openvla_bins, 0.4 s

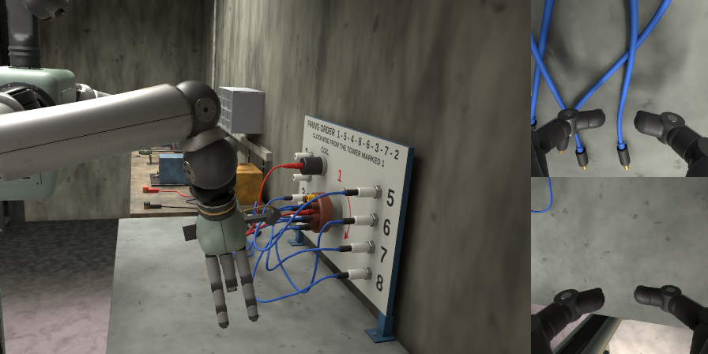R -64 167 769, 6 81 59, 23 56 -79, 25, tips 0 -22 128, 23 103 129, 0 20 131, -23 101 130. L -135 202 1585, 0 93 37, -99 5 -11, 24, tips 0 22 129, 23 -100 131, 0 -20 130, -23 -102 129. Base. Camera 602, 6 -97 -23

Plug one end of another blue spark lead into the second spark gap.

128 128 128 128 128 128 51 128 128 128 128 128 128 128 128 128 128 128 128 121 107 159 152 110 129 49 128 128 128 128 128 128 128 128 128 128 128 128 128 128 128
